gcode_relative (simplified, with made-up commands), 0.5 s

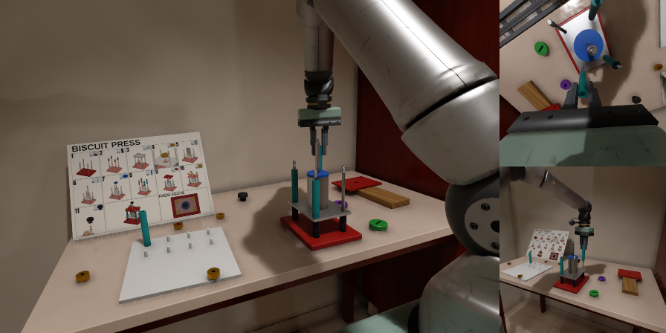R 591 -137 215, 0 0 -100, 37 93 0, 17. Base. Camera -114 316 387, 92 -31 -24, -34 -94 -6

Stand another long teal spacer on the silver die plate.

G91 G1 X-0.1 Y-0.2 Z-52.7 A0.0 B0.0 C0.0 S0.0
